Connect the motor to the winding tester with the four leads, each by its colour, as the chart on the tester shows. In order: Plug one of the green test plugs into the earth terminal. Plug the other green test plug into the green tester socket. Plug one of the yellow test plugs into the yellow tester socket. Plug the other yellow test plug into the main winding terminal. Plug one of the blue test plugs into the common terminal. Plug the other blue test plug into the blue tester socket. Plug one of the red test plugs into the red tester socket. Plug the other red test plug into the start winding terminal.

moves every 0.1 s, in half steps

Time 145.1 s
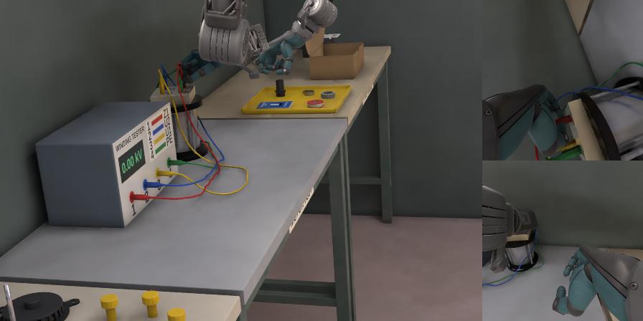C518 R511617797474588460417500555012t517528606i517567608m506543574r490540566e558506858 L449610772420542458547501412001t516465606i519443609m506455563r490457556e484569684

Lt499505499i499496499
Lt500509500i499491498m500501505r500502504
Lt502508501i499492499m500501506r500503506
Lt502502501i499496500m500500506r500503507
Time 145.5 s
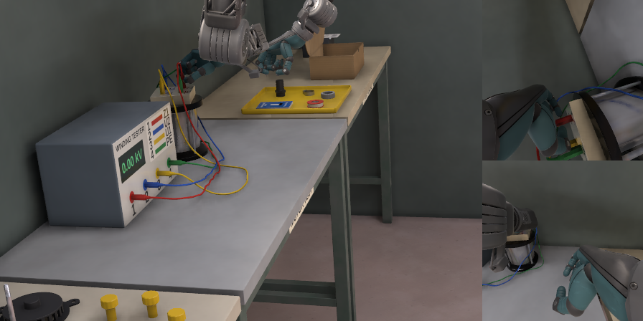C518 R510617797474588460417500555012t517528606i517567608m506543574r490540566e558506858 L449609772420542458547501412014t515474606i517434607m506456567r490459559e484569684

Lm500500506r500501506
Lt501498500i500501500m500500505r500499504
Lm500501504
Lm500500502
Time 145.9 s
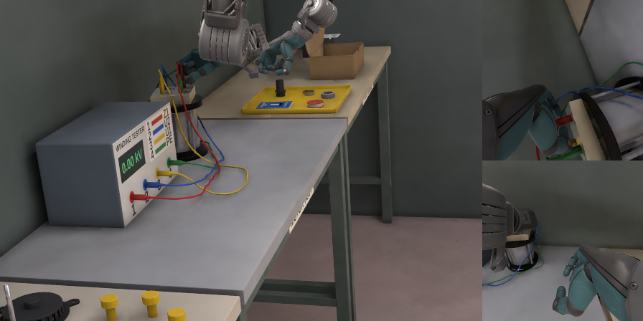C518 R510617797474588460417500555012t517528606i517567608m506543574r490540566e558506858 L449609772420542458547501412012t517472606i517434608m506457573r490459565e484569684

Lr500500501
Lm500500501
Le484496504
Le459490511
L499500502e441484519
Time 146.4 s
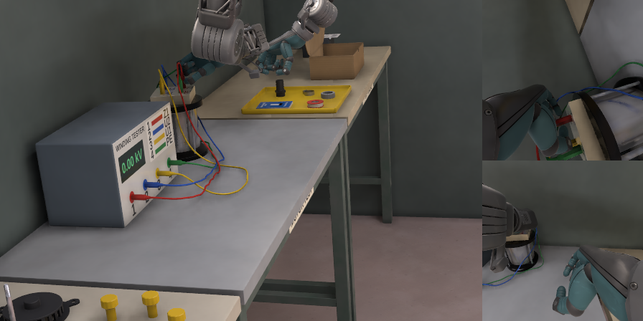C518 R511617797474588460417500555012t517528606i517567608m506543574r490540566e558506858 L449609772420542458547501412012t517472606i517434608m506457574r490460566e480568685

Le437478521
Le439474525
Le443472527
Le446470529
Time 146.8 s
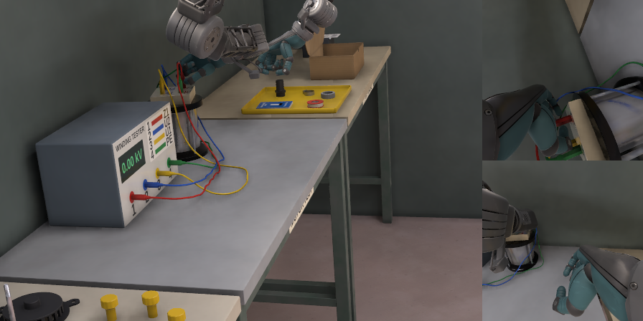C518 R510617797474588460417500555012t517528606i517567608m506543574r490540566e558506858 L449610772420542458547501412012t517472606i517434608m506457574r490460566e468563689

L516494509e463470536
L539486520501500498500e496480539
L559482509507496495500e524504514
L566486478516490488500e542528471
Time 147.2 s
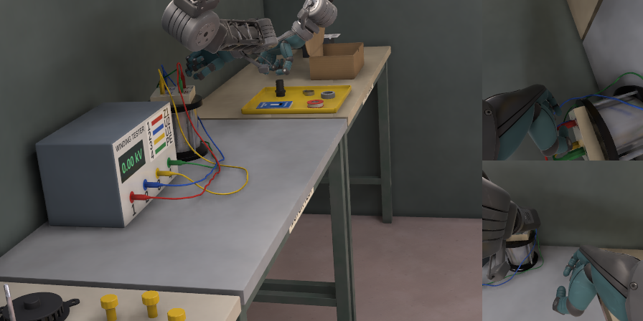C518 R511617797474588460417500555012t517528606i517567608m506543574r490540566e558506858 L457607774421545458548503413012t517472606i517434608m506457574r490460566e466560695

L562490446525486485500e554546432
L556494428529482482500e563550407
L560496417531482483500e576546394
L564496410531482483500t500501500i500499500e588536385
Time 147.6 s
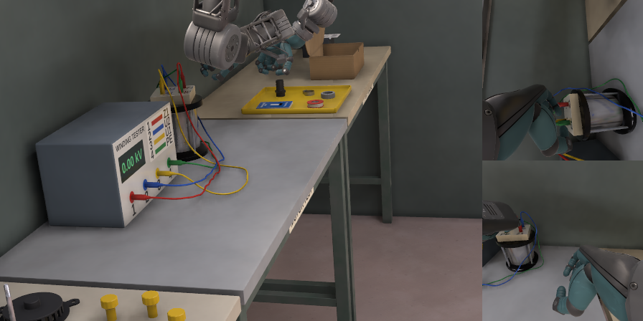C518 R510617797474588460417500555012t517528606i517567608m506543574r490540566e557506858 L470606760433563460559513421012t517472606i517434608m506457574r490460566e478569679

L568496403527484486500t499512502i498488500e597524381
L566498402523486488500t498512502e602510381
L564498410519490490500t498509501i499491500e596498391
L555498421514492492500t500503499e578488409
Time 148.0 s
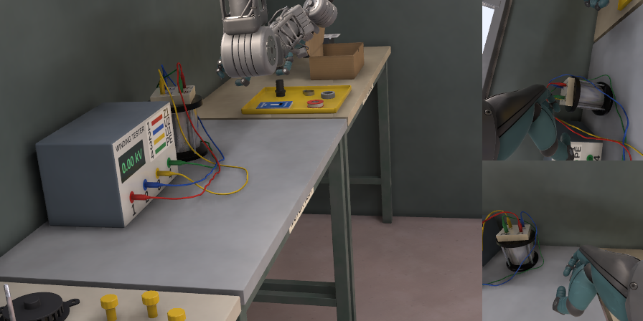C518 R511617797474588460417500555012t517528606i517567608m506543574r490540566e558506858 L481606743442574465567519428029t515483608i516422608m506457574r490460566e497572655

L537500448509494496500e545488443
L516500477e519494476
L502500497
hold
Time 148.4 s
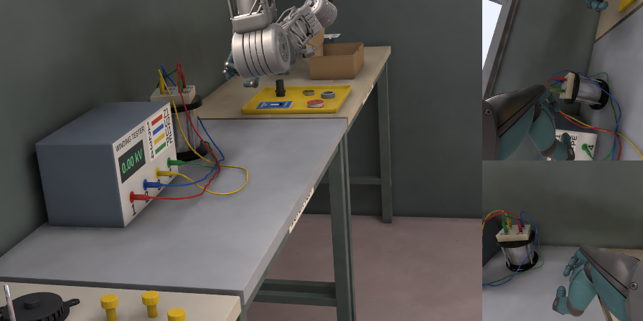C518 R510617797474588460417500555012t517528606i517567608m506543574r490540566e558506858 L486606736444576467569520431030t516484607i516422608m506457574r490460566e503570648

hold
hold
hold
hold
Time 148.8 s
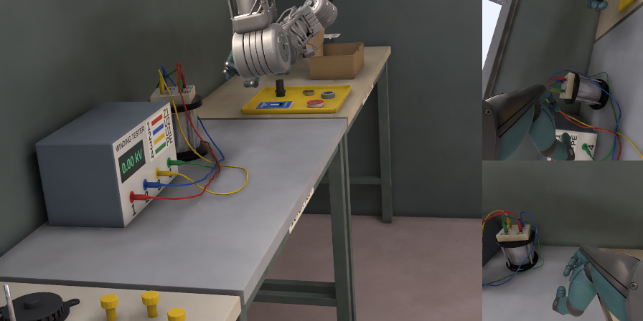C518 R510617797474588460417500555012t517528606i517567608m506543574r490540566e558506858 L486606736444576467569520431030t516484607i516422608m506457574r490460566e503570648

hold
hold
hold
hold
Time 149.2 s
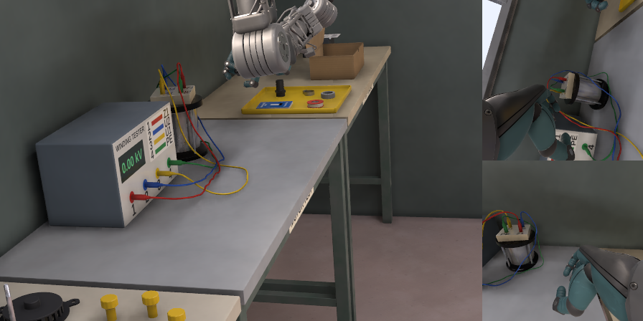C518 R510617797474588460417500555012t517528606i517567608m506543574r490540566e558506858 L486606736444576467569520431030t516484607i516422608m506457574r490460566e503571648

done
